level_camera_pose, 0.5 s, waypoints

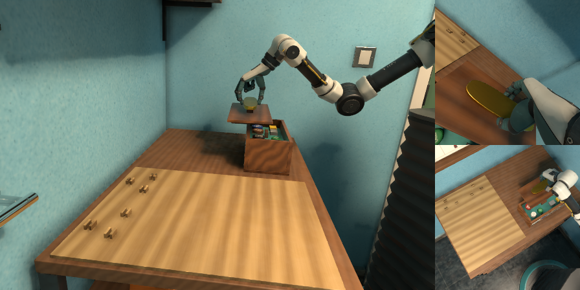R 130 190 1085, 3 100 2, -99 3 12, 46, tips 16 16 125, 24 76 126, 7 77 126, -10 42 56, -22 41 51. Base. Camera 395, 2 32 95, 100 -5 0
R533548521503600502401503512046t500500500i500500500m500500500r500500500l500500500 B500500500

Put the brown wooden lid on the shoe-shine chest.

R533547522503600502401503512031t502530493i498485497m499485496 B466546501
